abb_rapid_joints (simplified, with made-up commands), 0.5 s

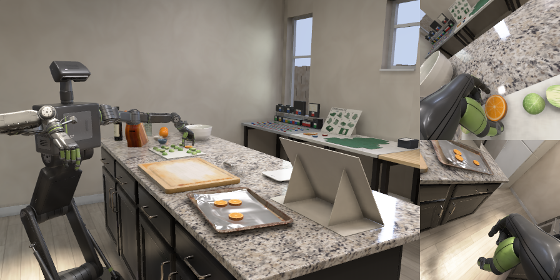R joints 103 75 -91 129 -110 76 -125, 427 -283 170, 0 0 -100, 100 0 0, 30, tips 15 15 125, 15 78 125, 7 44 74, -9 41 66, -21 39 60. L joints 117 112 -111 51 68 -52 19, 125 877 33, 0 -1 -100, -26 -96 1, 44, tips 15 -7 124, 15 -87 126, 6 -44 74, -10 -40 66, -21 -39 60. Torso joints 457. Base. Camera 1666 -1138 534, -55 82 -18, 83 56 0
T_ROB_R: MoveAbsJ [103.3,75.4,-90.6,128.6,-109.6,75.8,-124.5], v10, fine, tool0;
T_ROB_R: g_MoveTo 30.3;
T_ROB_R: Set_thumb [15.5,15.5,124.9];
T_ROB_R: Set_index [15.3,77.6,125.5];
T_ROB_R: Set_middle [6.6,43.9,74.3];
T_ROB_R: Set_ring [-9.5,40.5,66.0];
T_ROB_R: Set_little [-21.0,38.6,59.9];
T_ROB_L: MoveAbsJ [116.7,112.4,-110.6,50.9,68.4,-52.1,19.4], v10, fine, tool0;
T_ROB_L: g_MoveTo 43.6;
T_ROB_L: Set_thumb [14.9,-6.7,124.5];
T_ROB_L: Set_index [14.8,-86.9,125.5];
T_ROB_L: Set_middle [6.3,-43.7,73.9];
T_ROB_L: Set_ring [-9.8,-39.9,65.9];
T_ROB_L: Set_little [-21.5,-38.9,59.7];
Set_torso [457.4];
Set_base [0.0,0.0,0.0];

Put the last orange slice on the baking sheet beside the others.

T_ROB_R: g_MoveTo 30.1;
T_ROB_R: Set_index [15.4,77.6,125.4];
T_ROB_R: Set_middle [6.5,44.1,73.7];
T_ROB_R: Set_ring [-9.5,40.6,66.0];
T_ROB_R: Set_little [-20.5,38.7,59.2];
T_ROB_L: MoveAbsJ [117.7,112.5,-113.0,50.1,69.3,-50.4,19.3], v20, fine, tool0;
T_ROB_L: g_MoveTo 39.8;
T_ROB_L: Set_thumb [14.8,-11.6,124.5];
T_ROB_L: Set_index [14.8,-81.9,125.6];
T_ROB_L: Set_middle [6.3,-43.7,74.0];
T_ROB_L: Set_ring [-9.9,-40.0,66.1];
T_ROB_L: Set_little [-20.7,-39.1,59.7];
Set_base [0.1,0.0,0.0];
